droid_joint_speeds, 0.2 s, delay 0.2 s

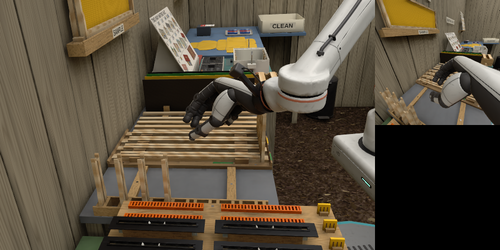R joints -34 14 112 -95 87 143, 646 98 186, 67 -17 -72, -1 -97 23, 34, tips 22 39 176, 34 94 178, 9 94 178, -14 57 94, -30 55 84. Torso joints 402. Base. Camera 703 847 537, -5 -91 -42, -100 8 -5

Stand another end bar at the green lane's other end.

[-0.17, 0.40, -0.40, -0.09, 0.23, 0.03, 0.76, 0.000, 0.000, 0.000, 0.000, 0.000, 0.000, 0.000, 0.000, 0.000, 0.000, 0.000, 0.000, 0.000, 0.000, 0.000, 0.000, 0.000, 0.000, 0.00]
